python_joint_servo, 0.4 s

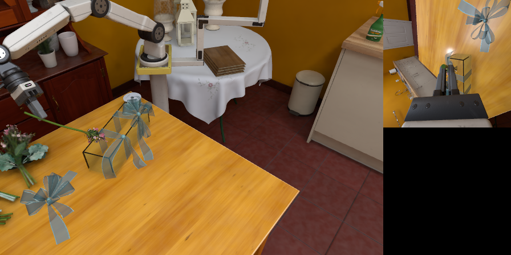R joints 38 51 53 43 77 -25, 667 -282 275, 44 49 -75, -24 -74 -63, 4. Camera 1302 118 761, -75 4 -65, 5 100 0
arm.servo_j([0.671, 0.890, 0.926, 0.748, 1.348, -0.436])
arm.gripper.move(0.004)

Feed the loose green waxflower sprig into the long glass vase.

arm.servo_j([0.630, 0.909, 1.007, 0.704, 1.242, -0.515])
arm.gripper.move(0.000)
